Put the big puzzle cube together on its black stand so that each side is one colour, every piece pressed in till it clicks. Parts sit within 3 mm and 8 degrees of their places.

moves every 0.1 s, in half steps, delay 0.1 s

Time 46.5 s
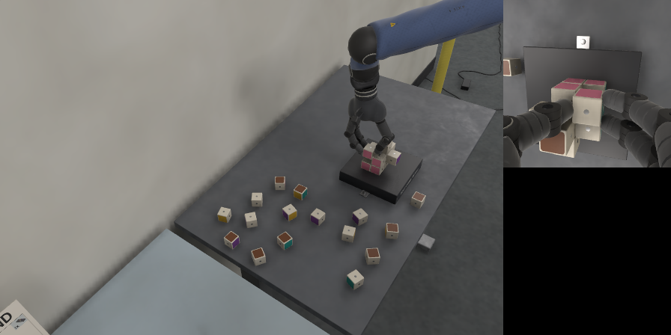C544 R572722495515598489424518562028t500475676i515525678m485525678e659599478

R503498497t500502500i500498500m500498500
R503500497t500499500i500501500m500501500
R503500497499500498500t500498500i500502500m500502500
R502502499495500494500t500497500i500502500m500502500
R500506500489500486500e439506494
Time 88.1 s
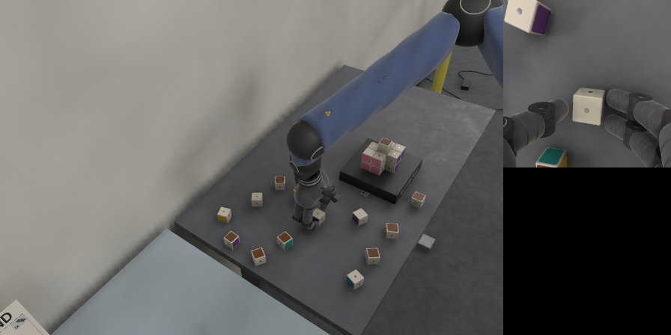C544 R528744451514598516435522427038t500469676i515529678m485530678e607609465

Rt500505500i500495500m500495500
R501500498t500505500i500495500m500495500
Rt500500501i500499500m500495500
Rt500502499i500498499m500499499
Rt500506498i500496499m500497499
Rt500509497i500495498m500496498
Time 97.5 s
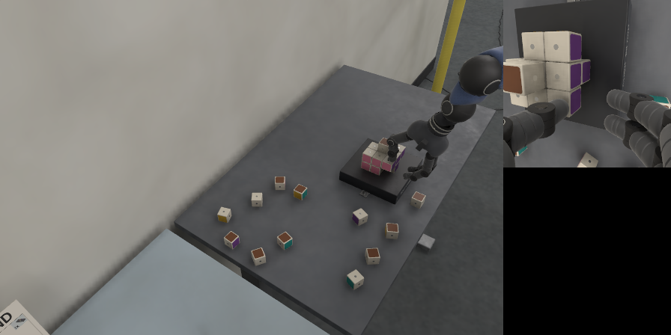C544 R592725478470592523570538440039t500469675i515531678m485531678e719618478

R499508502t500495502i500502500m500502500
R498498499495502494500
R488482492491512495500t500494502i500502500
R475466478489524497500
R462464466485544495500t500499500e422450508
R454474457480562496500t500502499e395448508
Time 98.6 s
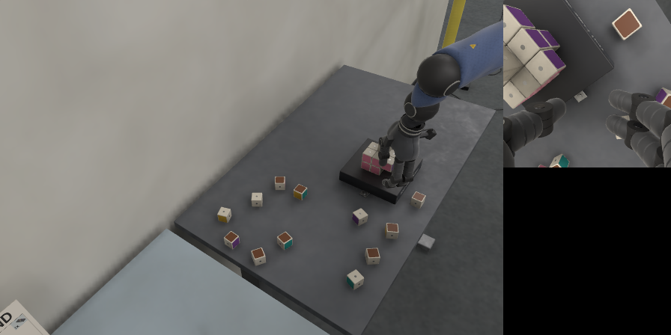C544 R577720465490598517509518402045t500465677i515533678m485533678e684603480

R456518460494576492500e385488493
R457522462496574493500e387470479
R460522465500574492500e395484481
R460526465502574492500e394488477
R460534465503572490500e394492472
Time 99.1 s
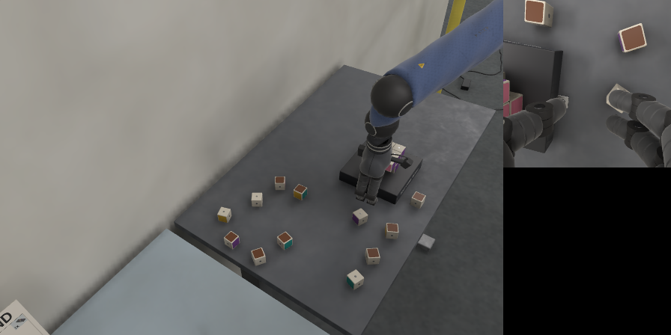C544 R566726455508599513442515420045t500465677i515533678m485533678e652598477

R466532469504558493500e410508479
R474526475504538495500
R487514488502520499500
R496506493
R499498496500502500500
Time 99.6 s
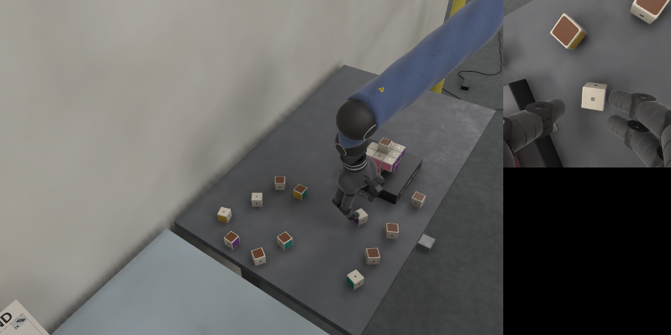C544 R558734449519598510414522455045t500465677i515533678m485533678e632599472

hold
hold
R498508499
R498524499
R500536500
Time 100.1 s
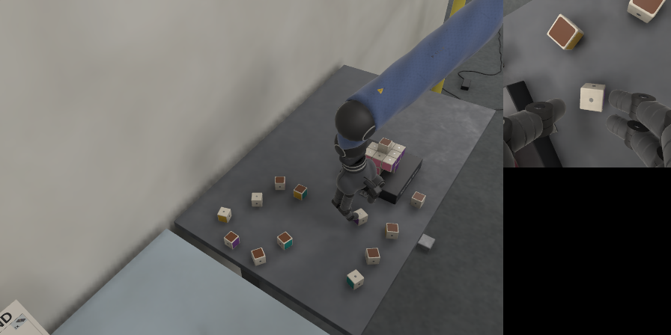C544 R558735449519598510413522455045t500465677i515533678m485533678e631599472

R500538500502498501500t500501500m500499500
R501530498t500502499i500499500m500498499
R501518496t500505499i500497500m500496499
R501510496t500508500i500492500m500492500
Rt500501500i500499500m500499500
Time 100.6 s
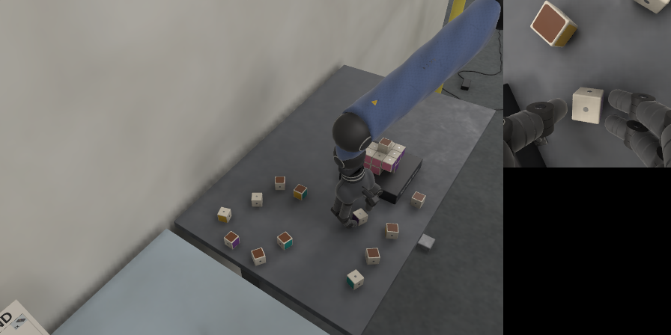C544 R558743449519598510414522454042t500467676i515532678m485531678e629605474

R499500498t500503500i500497500m500497500
Rt500504500i500496500m500495500
Rt500504500m500496500
Rt500501500i500496500m500500501
Rt500501500i500499500m500499500
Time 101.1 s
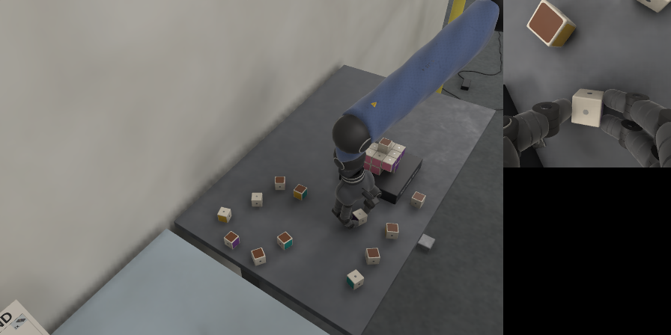C544 R558744449519598510414522454030t500473677i515526678m485525678e629606474

Rt500505499i500498499m500496499
Rt500508498i500496499m500494498
R502492499500498500500i500495498m500494498e506494500
R508482502498494499500t500508497i500494498m500493498e515488500
R517470507495478503500i500493498e537478503
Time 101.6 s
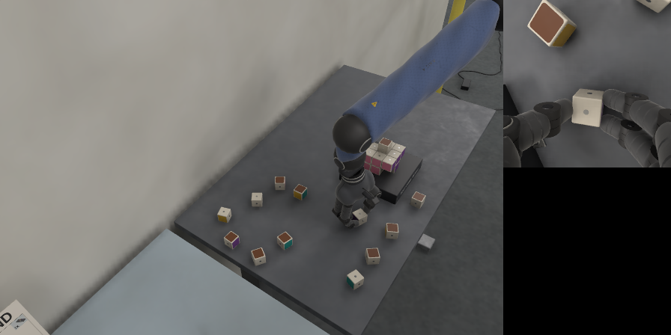C544 R558743449519598510414522453029t500474676i515526678m485525678e630604474

R527462514493456504500t500507498e562472508
R536458519492436506500e579472509
R540464518492422506500e589474510
R540468518492416506500e593478509
R542470521494414505500e596484508
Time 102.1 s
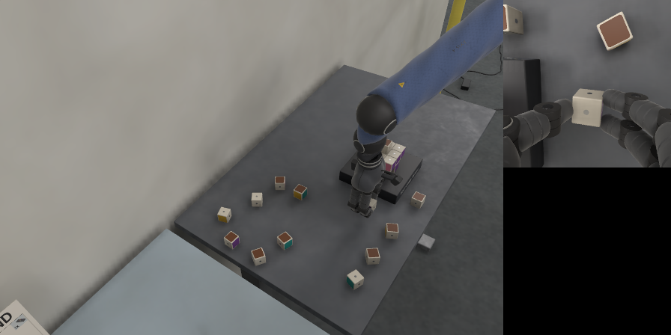C544 R565735454510599511444515418028t500474676i515525678m485525678e646597475

R541472523498414506500e598490507
R543476523501414504500e603496506
R542482525503416505500e601504505
R542490527505418506500e601510503
R539496530509420505500
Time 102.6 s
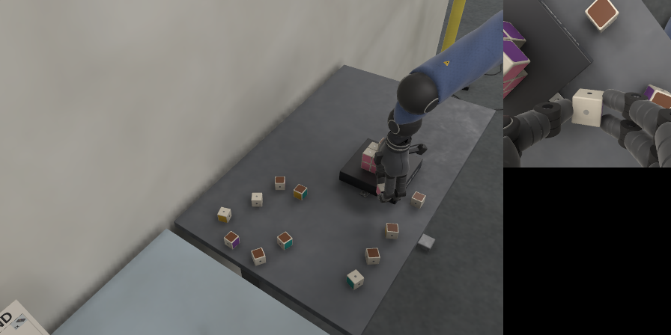C544 R577729461496599512520513403028t500474676i515525678m485525678e673594477

R536506532511422503500
R531512530510434503500
R524514524508454502500e567554514
R516510515506474502500e550554515
R507504506502490501500
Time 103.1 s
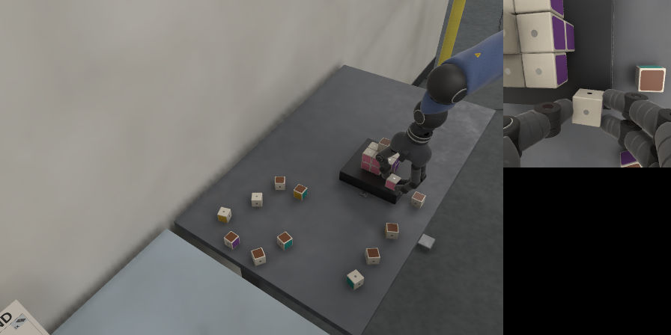C544 R586732470484598513575521437028t500474676i515525678m485525678e697604479

hold
hold
hold
R499504502498500499500e508520507
R500512506496498499500e509534511
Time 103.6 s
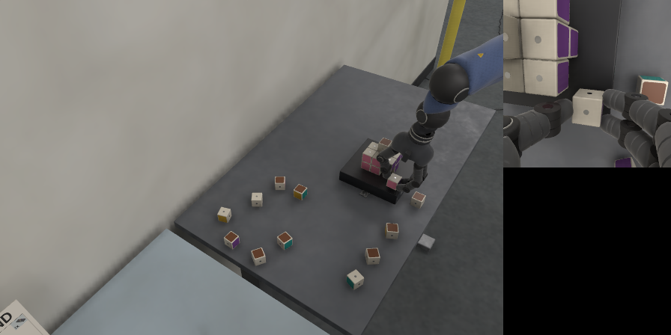C544 R586732470483598513576521439028t500474676i515525678m485525678e698605479

R500510506e507536511
R499504502t500505499i500496499m500494499e508528509
R499500498500500500500t500502500i500498500m500498500e505518506
Rt500499500i500501500m500501500
Rt500498500i500502500m500503500
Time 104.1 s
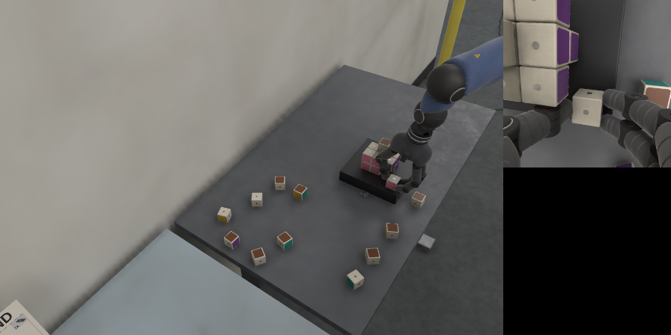C544 R586734472484598511577520439029t500474677i515526678m485525678e699611481

Rt500497500i500504500m500504500
Rt500497500i500504500m500504500
Rt500497500
hold
R497496495
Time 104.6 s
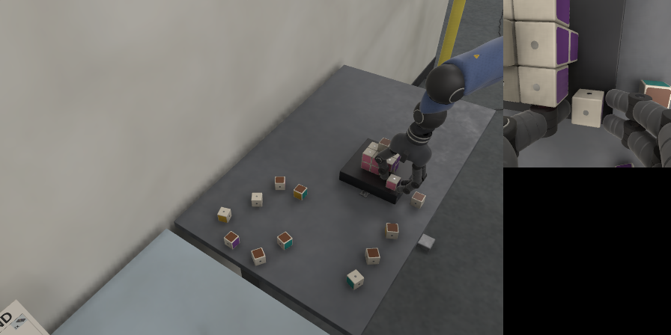C544 R586735472484598511577519439037t500470677i515530678m485530678e699611482

R493496488t500499500
R487494479
R481494471
R478494468501498498500t500504500i500496500m500495500
R491496474501482490500t500505500i500495500m500494500
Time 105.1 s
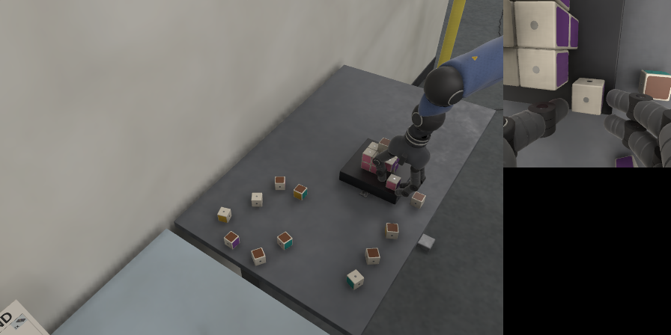C544 R584734468484598511577520439039t500468677i515530678m485530678e695610482

R506500481501462482500t500505500i500495500e461484499
R515504492499452477500t500505500i500495500m500495500e461480497
R517504499499452477500t500501500i500499500m500499500e461482497
R513502500499462483500t500504499i500497499m500496499
R506502500499476489500t500502500i500497500m500498500
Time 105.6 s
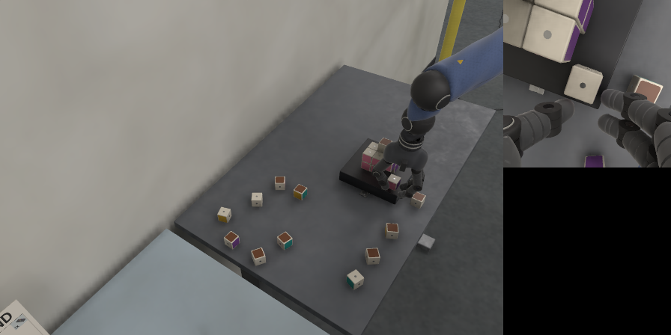C544 R585735465497600508595506468026t500475677i515524678m485523678e684605481

R502500515500490494500t500503499i500498499m500497499
R497498532t500505499i500497499m500496499
R494496540t500500501i500499500m500501500
R492496539500500500500t500499501i500501501m500501501
R492496539t500501500i500499500m500499500e502504501
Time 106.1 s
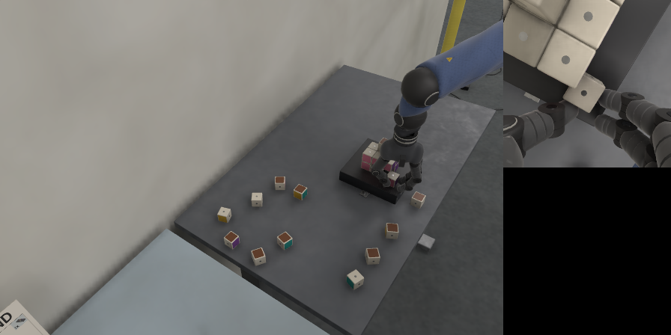C544 R586736471501600507598500479018t500479676i515521677m485520677e682605481

R493498538t500504498i500497499m500497499e500502500
R493496531t500503499
R493496523t500501500i500499500m500499500
R494496519i500499500
R495496517t500498501
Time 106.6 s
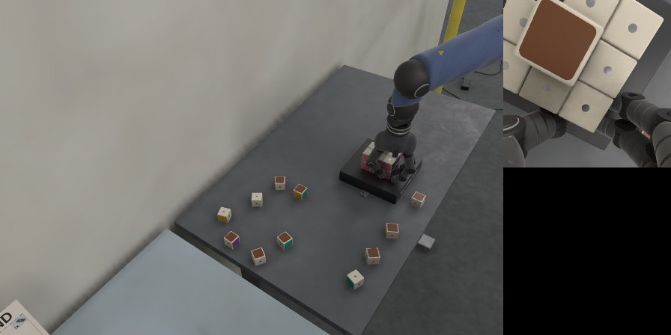C544 R584736479501600506598500479016t500482675i515523678m485518677e681605481

R497498518t500497501i500497500
Rt500496501
R499496516i500496500m500501500
hold
R500496515t500495501i500496499
R502494507t500492501i500499499m500504500
R501490496t500487502i500504500m500509501
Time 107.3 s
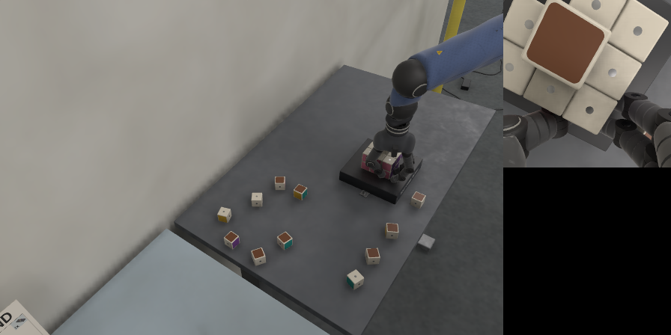C544 R583736479502600506598500480017t500483675i515525679m485519678e681606482

R497482474500494500500t500484502i500508500m500513501
R490476443499482498500t500487501i500508500m500510500
R476476420497460497500t500493500i500505500e465476492
R463478409493438496500t500498500e447472490
R455482407490424493500m500501500e436476491
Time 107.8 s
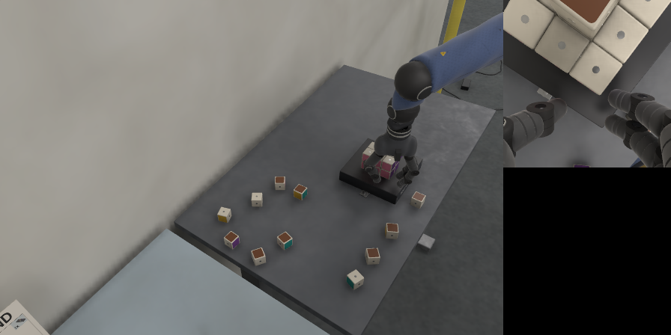C544 R581732470502600506600499495044t500466677i515533678m485532678e677602480

R454488409487418494500e432482490
R454492409485416495500e433486488
R453494406484416497500e431488488
R453498406485418500500e431492488
R453500406485418502500e429496487
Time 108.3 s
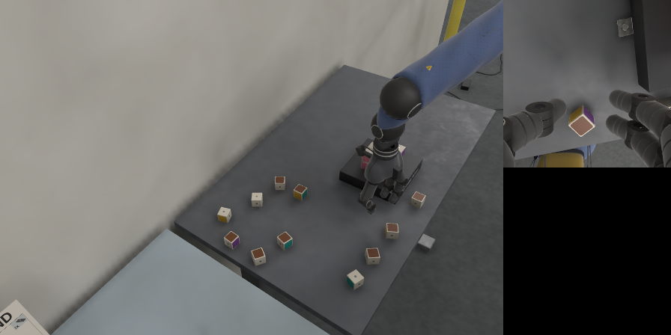C544 R568729442506600497570498571045t500466677i515533678m485533678e653594475

R452504408482418503500e429500487
R452506408482418503500e427500484
R454506409482418505500e428504483
R454508409481420507500e430506481
R454508409483422509500
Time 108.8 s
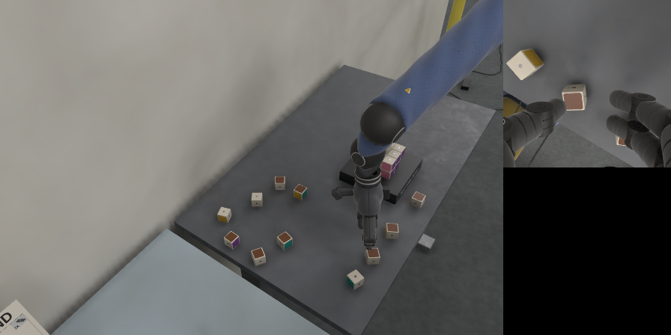C544 R555731417509599488499513599045t500466677i515533678m485533678e631593469

R457510414483428509500
R465510429486448506500
R475506451492470506500
R489502476496486505500
R498500491498496501500
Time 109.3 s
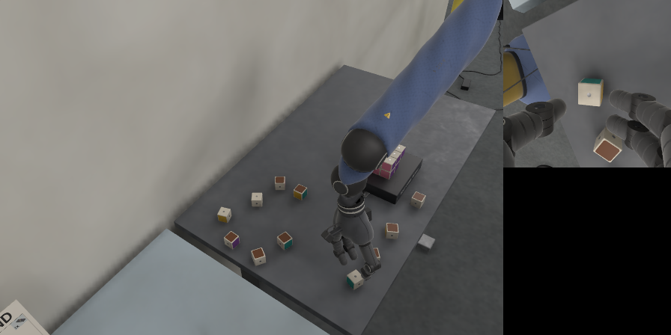C544 R546734400511598482452521585045t500466677i515533678m485533678e619594464

hold
R499498498
R499500498
R501514498
R502528499
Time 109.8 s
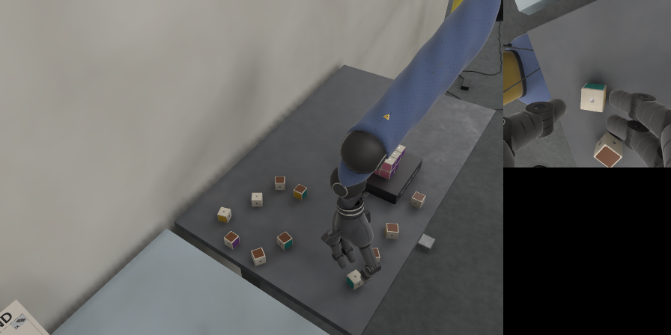C544 R546734399511598481450522584045t500466677i515533678m485533678e618595464

R502536499e489524507
R501534498t500503500i500497500m500497500e489522507
R499524498t500504499i500497499m500498500e492518506
R501514498t500504500i500496500m500497500e494514505
R501508498t500505500i500494500m500495500e499508504
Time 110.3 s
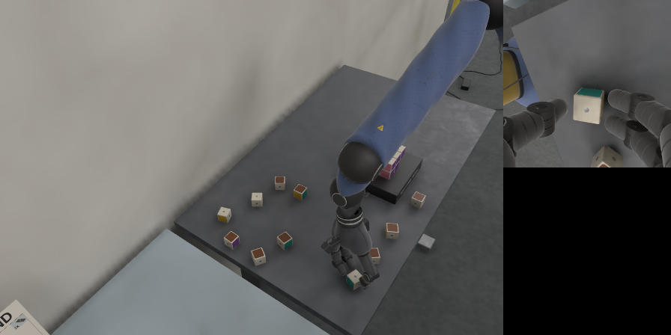C544 R546743399511598481451522584041t500468677i515531678m485531678e615600466

Rt500504500
R499500498t500505500i500495500m500495500
Rt500505500i500495500m500495500
Rt500501500i500499500m500499500
Rt500503499i500497499m500498499
Rt500506498i500495498m500496499
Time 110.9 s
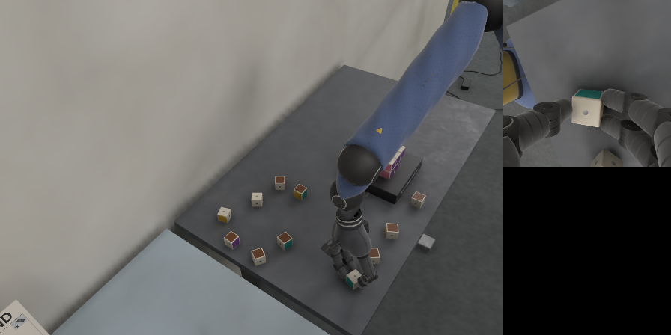C544 R546744399511598481451522584031t500473677i515526679m485526678e615601466

Rt500508497i500494498m500495498
R501496498500502500500
R500488500t500508497i500493498m500494498
R500476508498508499500
R501460525492524498500t500507498
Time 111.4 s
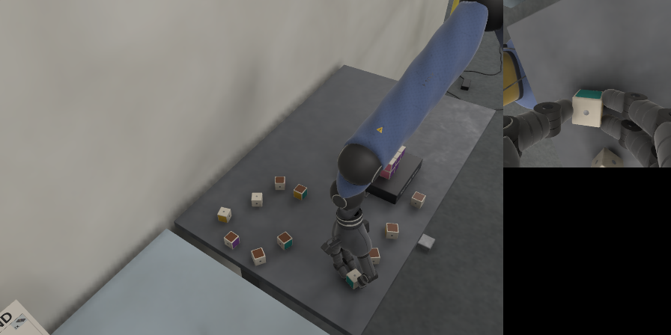C544 R546743399511598481451522585028t500474676i515525678m485526678e615600466

R504450543487544494500
R504448557480560490500
R501450565475570486500
R503454568473572479500e601546547
R503454568472572475500e589544537
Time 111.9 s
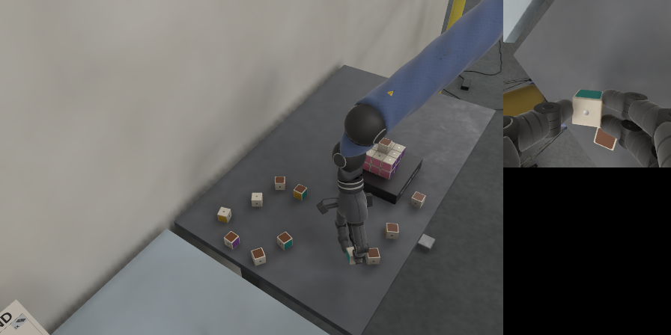C544 R546731412505593463494537593028t500474676i515525678m485525678e638605477

R501456567471570472500
R500458569468566467500
R501458571467564463500
R500458571466562460500
R500460569465558456500
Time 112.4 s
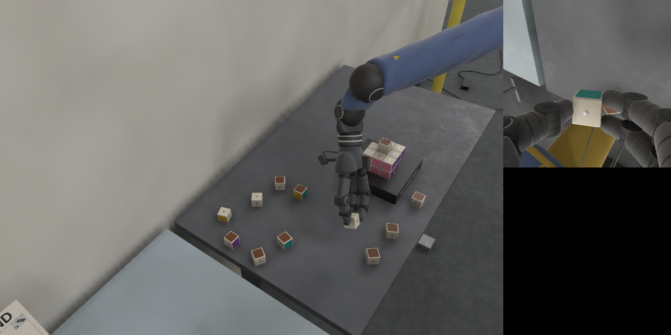C544 R547718433496576436566551556028t500474676i515525678m485525678e662621486

R502460570464554454500
R500460569463552451500
R502462570462548447500
R500462569460542446500
R497462564463536449500
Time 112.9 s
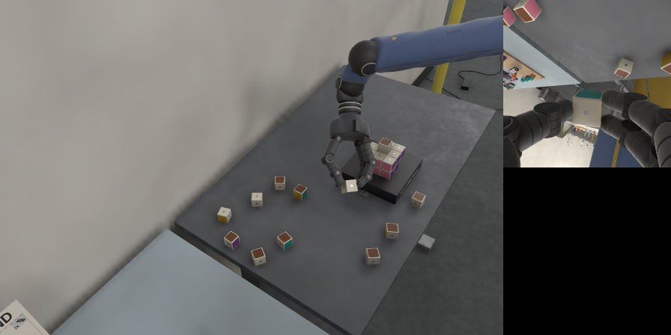C544 R548708451489556418597525505028t500474676i515525678m485525678e667631489

R497470551472524462500
R498476535482514476500
R498486514
R498494499499500498500
hold
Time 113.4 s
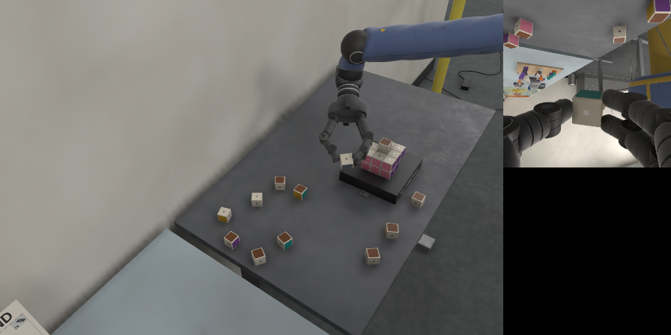C544 R548701464485541410598494482028t500474676i515525678m485525678e661632489

hold
hold
R500498494
R500500492
hold
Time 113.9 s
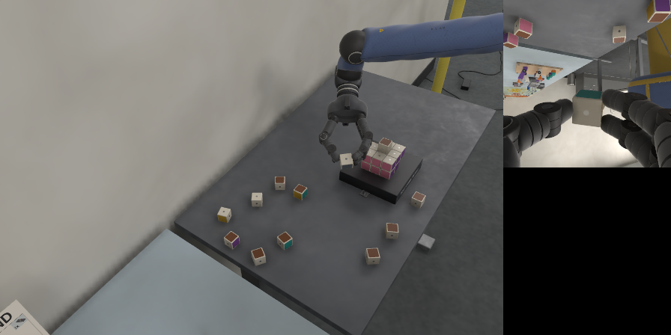C544 R547701464486541410598494482028t500474676i515525678m485525678e661631489

hold
hold
R498496514505498504500
R496496534514494510500
R499502560525490520500
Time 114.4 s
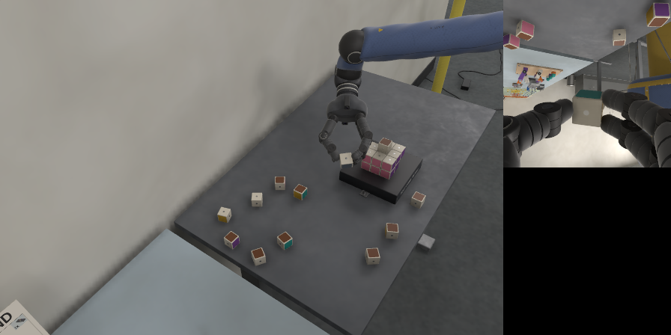C544 R547701468486544411599499484028t500474676i515525678m485525678e658626487

R509514580538484528500
R521524590545478532500
R530532588548474533500
R537540586549472531500
R540544583550472530500e518480495
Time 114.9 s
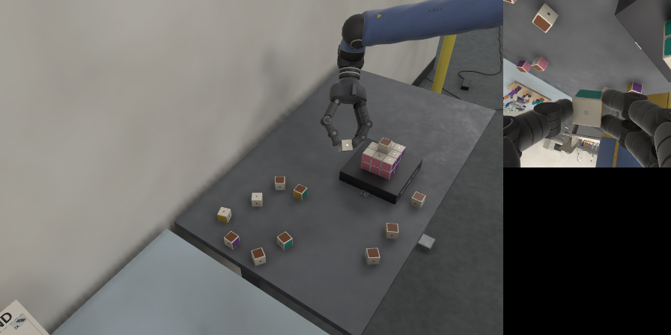C544 R552708490486568428596527507028t500474676i515525678m485525678e654609482

R543546578550468528500e531508507
R548548575551466524500e544522513
R556550569551464519500e558528515
R564550559549462517500e575538516
R572548545548462514500e592542515
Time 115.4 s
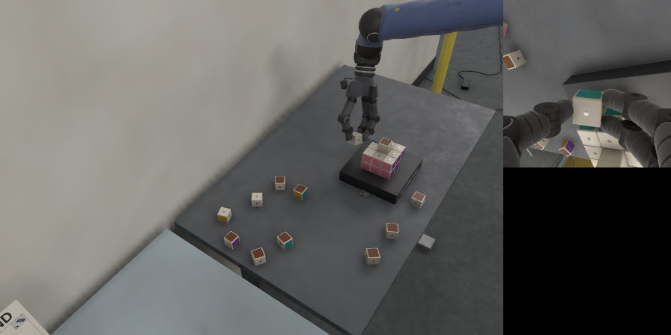C544 R565723512486590459579535550028t500474676i515525678m485525678e666609483

R577544529543464511500e594530507
R565530513532474505500e577516500
R546516499520484502500e556518500
R523506494510492501500
hold
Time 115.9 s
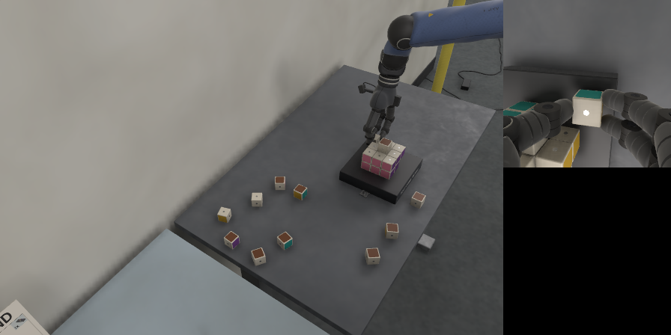C544 R582732518486597483561522576028t500474676i515525678m485525678e688616485

hold
hold
hold
R501496496
R502496499
R502494499
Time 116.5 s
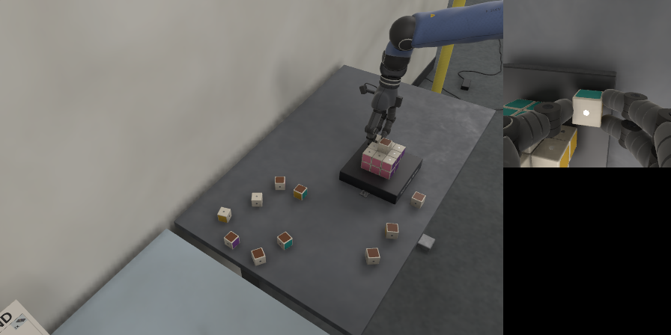C544 R582732518486598483561522576028t500474676i515525678m485525678e689616485

hold
hold
hold
R497504495501502496500
R497512491502504492500
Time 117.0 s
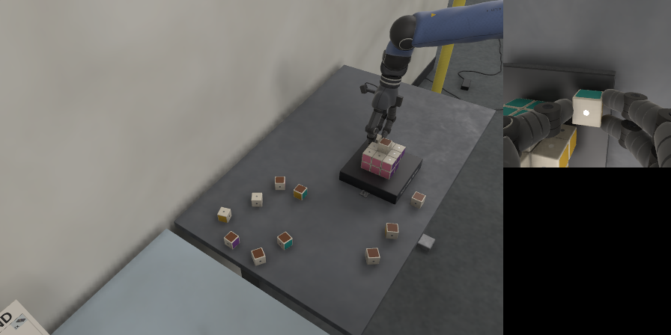C544 R582733518487598483562521576028t500474676i515525678m485525678e689616485

R496510493
R499504496t500505499i500494498m500495499
R501500498t500502500i500498500m500498500
Rt500499500i500501500m500501500
Rt500498500i500503500m500503500
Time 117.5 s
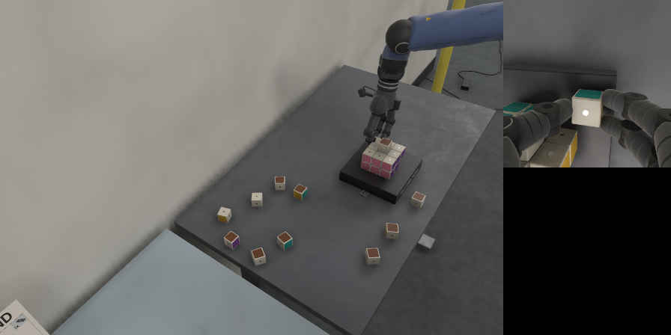C544 R582734518489598484563519575029t500473677i515525678m485526678e687616485

Rt500497500i500504500m500504500
Rt500497500i500504500m500504500
Ri500504500m500502500
R501496496t500498500i500502500m500501500
R499496498
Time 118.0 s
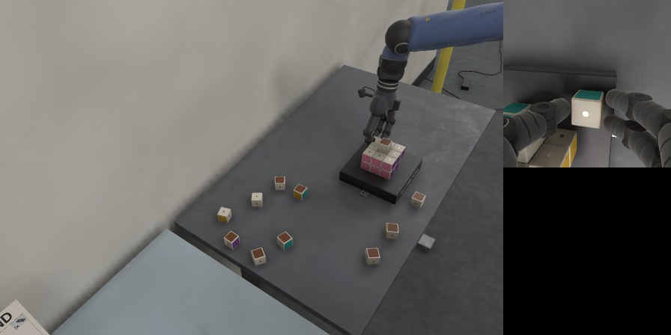C544 R582735518489598484563519575038t500469677i515530678m485530678e687617485

R491496503t500499500
R482494511
R476494518m500501500
R475494522501502498500t500504500i500495500m500496500
R486496519503518490500t500505500m500495500
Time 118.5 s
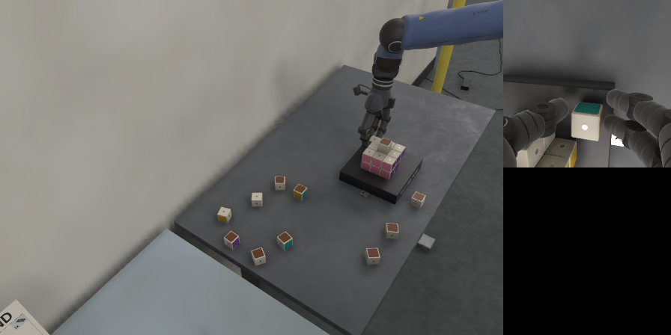C544 R577734522489598484564519575038t500469677i515530678m485530678e680616485

R502500515508536481500t500505500i500495500
R511502505509544478500t500505500i500495500m500495500
R516502501509546478500t500501500i500499500m500499500
R513502500508536481500t500504499i500497499m500497499
R505500497505522489500t500502500i500498500m500498500
